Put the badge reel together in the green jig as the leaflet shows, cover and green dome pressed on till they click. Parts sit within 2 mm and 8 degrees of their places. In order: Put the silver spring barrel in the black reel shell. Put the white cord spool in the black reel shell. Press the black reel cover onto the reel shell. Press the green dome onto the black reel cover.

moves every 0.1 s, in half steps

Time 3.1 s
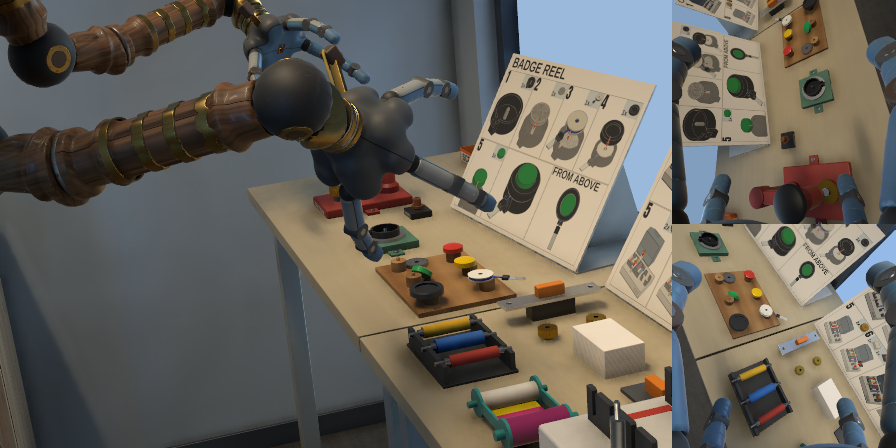C517 R514587583542552575575526440196t500390679i609500679m500609679r391500679e386565561 L480587740553556436424497435195t500610679i610500679m500390679r390500679e369557712

R499498498 L499498498
hold
Re504506499 Le503504503
R498498499e504514499 L498496499e503512505
Re504520499 Le503518505
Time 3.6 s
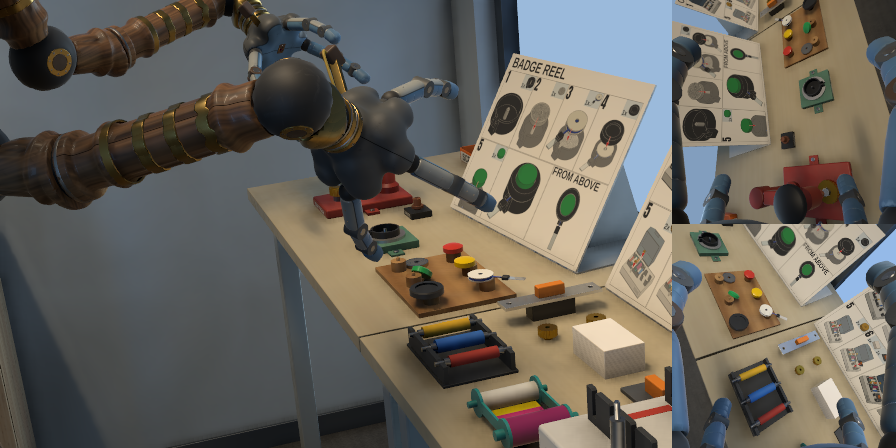C517 R514587583542552575575526440196t500390679i609500679m500609679r391500679e386566561 L480587740552556436424497435195t500610679i610500679m500390679r390500679e369558712

Re507524498 Le503522505
Re509528498 Le502526507
Re509532496 Le504530507
Re511536497 Le504532507
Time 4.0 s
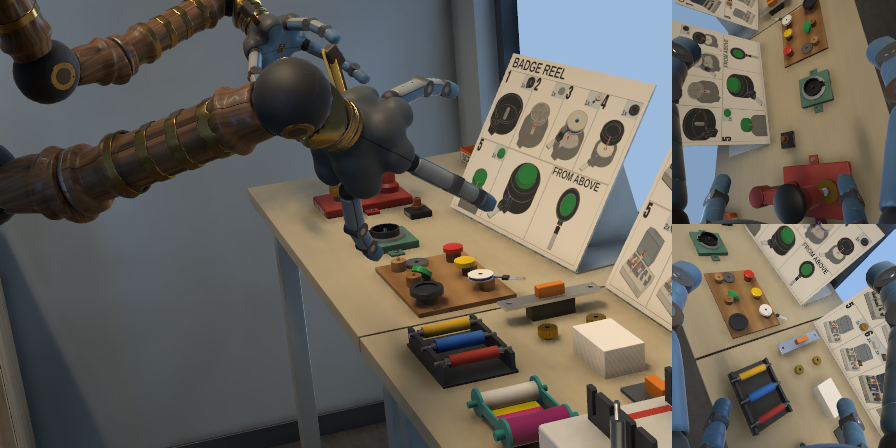C517 R514587583542552575575526440196t500390679i609500679m500609679r391500679e387572560 L480587740553556436424497435195t500610679i610500679m500390679r390500679e370564712

Re513538498 L499496498e506534510
Re514540496 Le506534510
Re516540496 Le506534510
Re516540496 Le505534512
